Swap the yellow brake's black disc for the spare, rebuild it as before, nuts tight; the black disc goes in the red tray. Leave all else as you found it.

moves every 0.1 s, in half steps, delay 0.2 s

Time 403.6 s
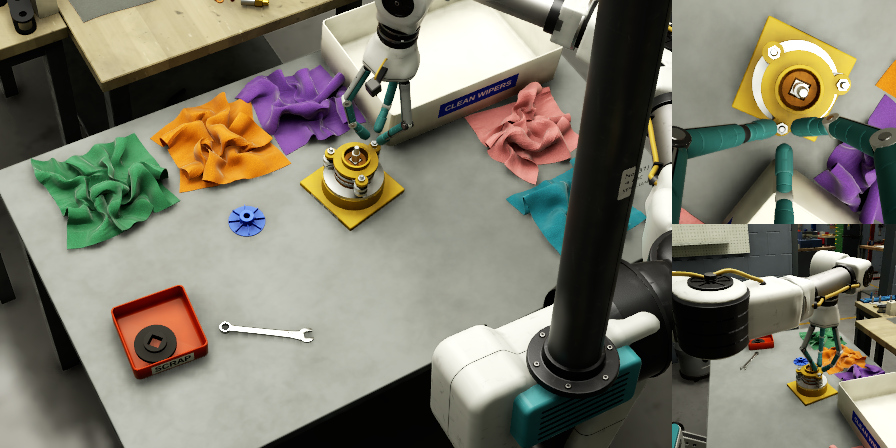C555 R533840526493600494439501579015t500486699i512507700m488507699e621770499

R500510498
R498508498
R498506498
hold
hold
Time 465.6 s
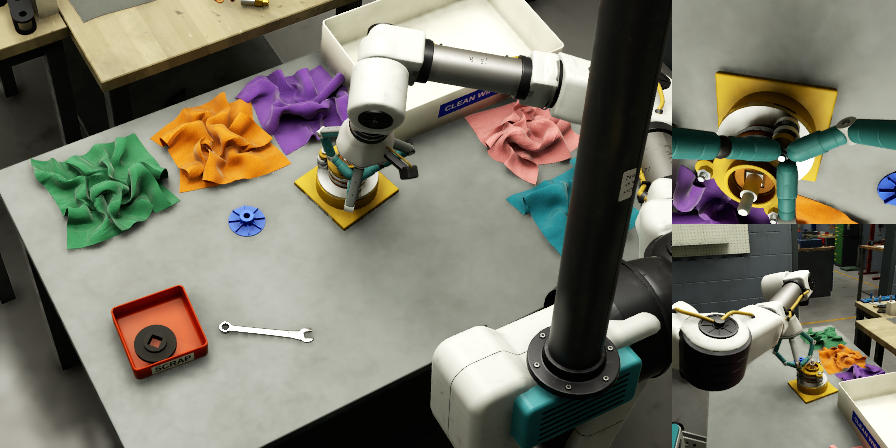C555 R525854510495597522405503468008t500490665i508505665m491507667e617786495

Rt500496502i504502502
hold
Ri502501501
Ri501500501m499500501
Ri501500501
R500498498501476494500
R500498498503434486500
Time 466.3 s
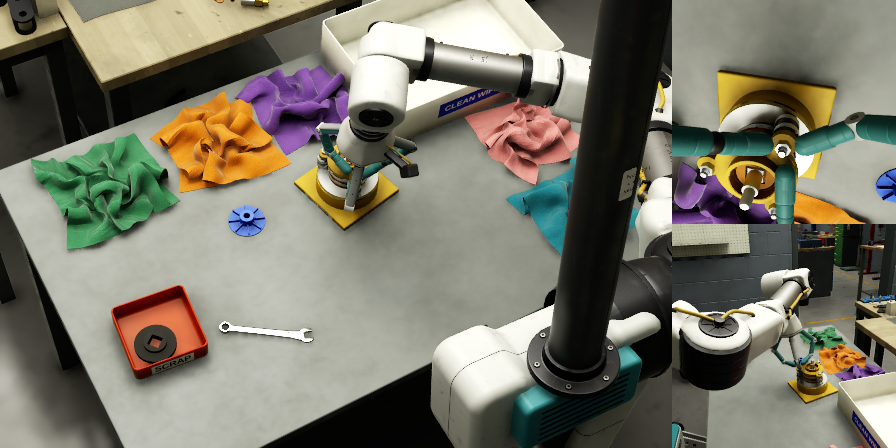C555 R525853510495597522405503468018t500485667i513508667m487509667e617786495

R500498500505396477500t500499500
R498498498506374473500
R498500500506390475500
R500504498503430484500
R500506500
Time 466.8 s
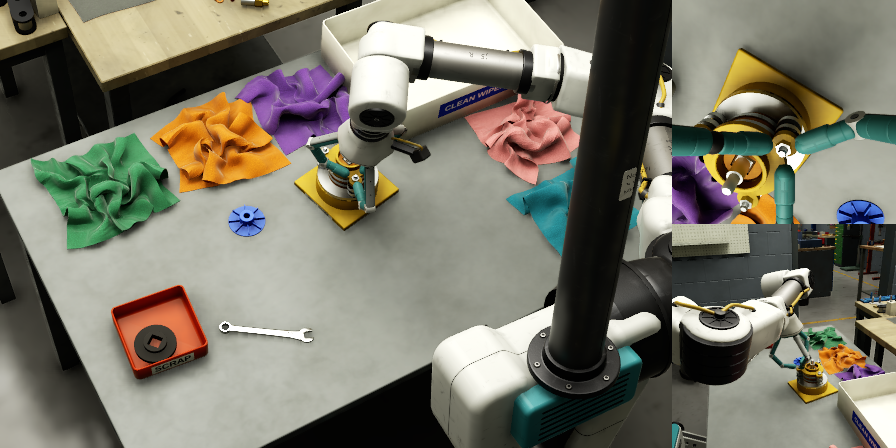C555 R525853510495597522431513428019t500484667i514508667m486509668e617782496

R500506498
R500504498
hold
hold
Rt500504501i496497500m504497500
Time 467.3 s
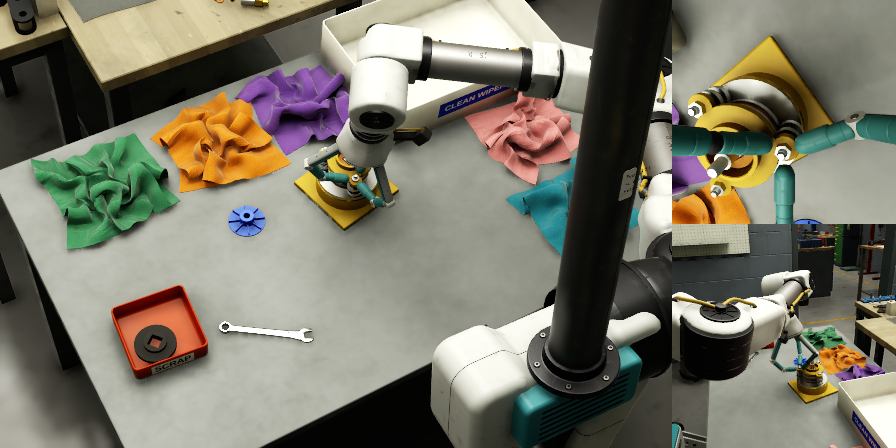C555 R525854510495597522457518411020t500484667i514508667m486509668e617781497

hold
Rt500505500i499500500m505497500
Rt500502500i500501500m501500500
Rt500502498i496498497m504498497
Rt500504497i492495496m507495495
Rt500506496i490494495m509494494
Ri489494495m510494494
